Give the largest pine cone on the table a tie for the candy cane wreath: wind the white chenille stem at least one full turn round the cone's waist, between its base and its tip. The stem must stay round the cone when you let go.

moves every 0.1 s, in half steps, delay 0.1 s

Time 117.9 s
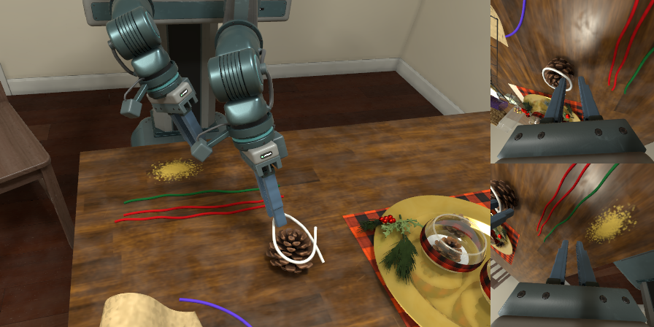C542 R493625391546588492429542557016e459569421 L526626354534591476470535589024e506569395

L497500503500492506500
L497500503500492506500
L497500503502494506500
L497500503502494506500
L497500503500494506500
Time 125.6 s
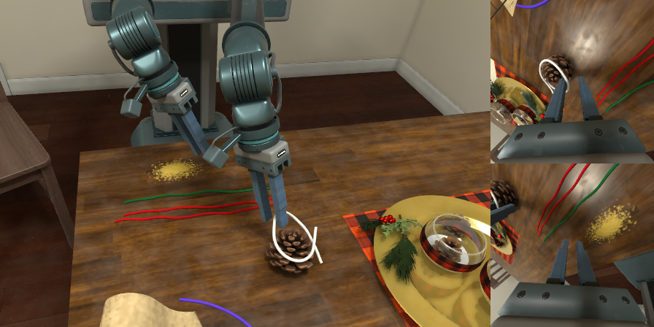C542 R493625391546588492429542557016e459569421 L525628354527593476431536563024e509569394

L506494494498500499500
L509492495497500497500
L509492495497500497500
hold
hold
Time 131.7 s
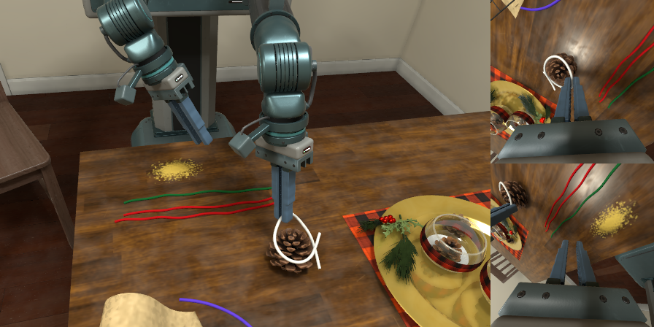C542 R493617391551586490433546558016e456563422 L528624353513596476429526565004e520563393

R501486502500502492500 L497482505481502500504
R501484502499502490500 L497482505481500500500
R501484502499502490500 L497480505480500498500
R501486502499502490500 L497480505480502498500
R501486502499502490500 L498480507480502498497
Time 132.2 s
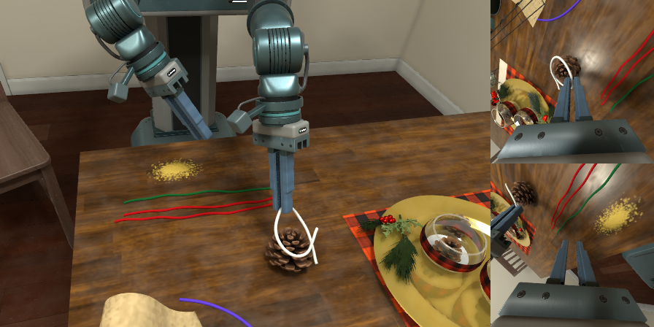C542 R493614391558581489438552559016e453563423 L527620354514590459430538560006e518563404

R501488502 L499484504
hold
L500496500498500501507
hold
hold
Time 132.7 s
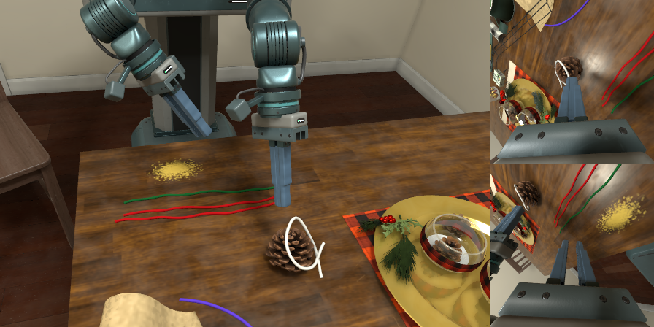C542 R493613391561579488441555559016e451563424 L527618355514587453430542558000e518563410

hold
hold
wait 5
L504504501506508506510
L510512499512514511500
L513514496513516515500
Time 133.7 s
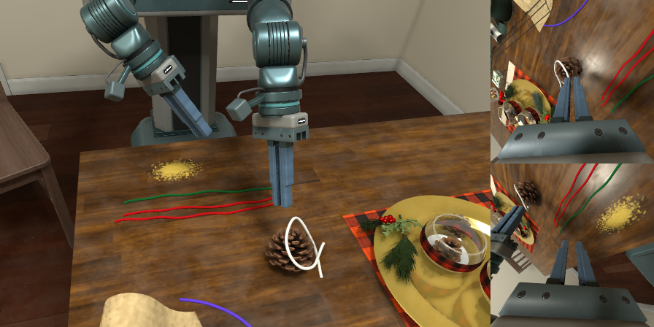C542 R493613391561579488440555559016e451563424 L527619355511588454431540560006e520563409

L511510497513516517500
R499496504 L510508499513516517500
L512506498511516515500
L512502498511516515500
L510500499509514516500
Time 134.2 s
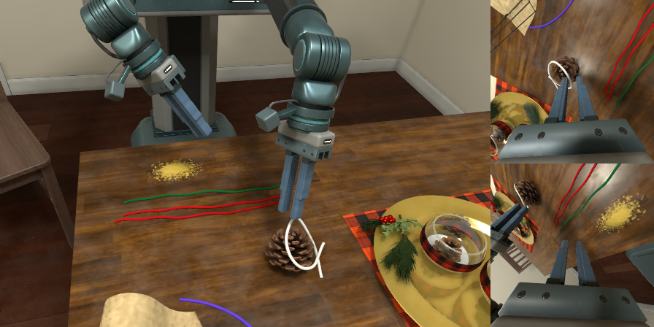C542 R493613391561579488441555559016e451563424 L530622354492593465437522574016e533563401

L506498498505510511500
hold
hold
hold
R500500500 L499500502
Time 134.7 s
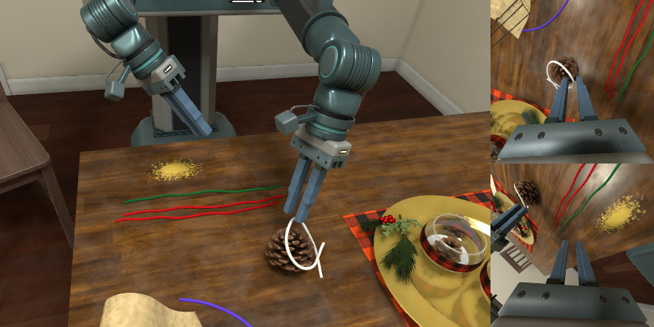C542 R493613391561579488441555559016e451563424 L532622353482594471441513580016e540563397

R500504500 L501504502
R501508502 L501508502
hold
hold
hold
